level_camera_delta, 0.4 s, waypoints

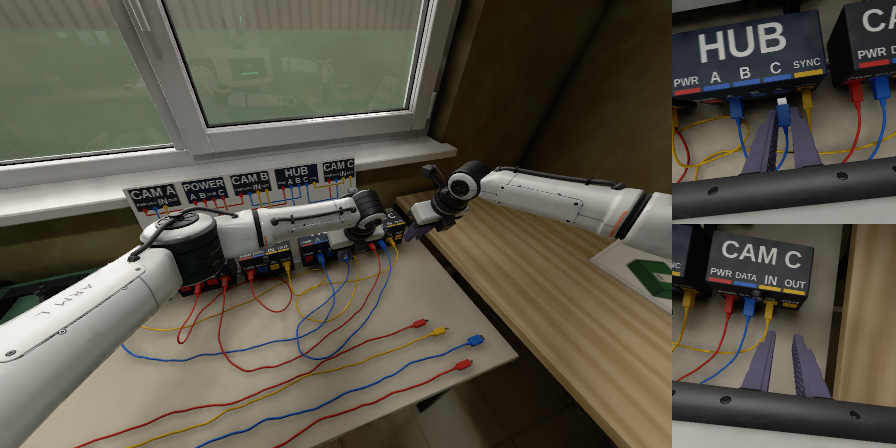R 226 454 479, -12 92 37, 95 0 31, 23. L 27 500 444, -13 92 36, 95 1 31, 17. Base. Camera 560, 0 65 76, 100 0 0

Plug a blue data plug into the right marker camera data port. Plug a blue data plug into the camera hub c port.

R500500500500500500500 L499511506501500499483 B500500500
